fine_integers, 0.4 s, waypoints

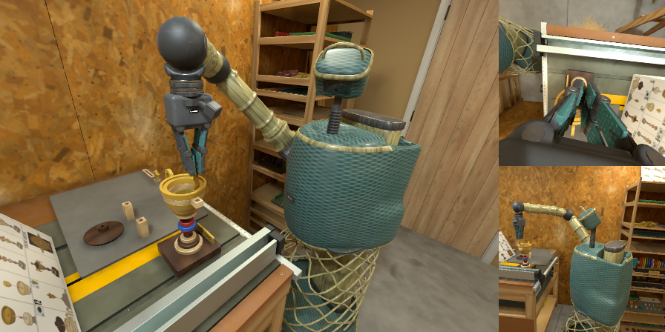R 603 204 1197, -1 2 -100, 97 24 0, 8. Base. Camera 658 668 1401, -34 -84 -41, -93 36 4
60346,20422,119708,-19275,-24536,-197,841,0,0,0

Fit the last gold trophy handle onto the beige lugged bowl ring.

59110,22167,115482,-17489,-25782,-278,0,20,2,8
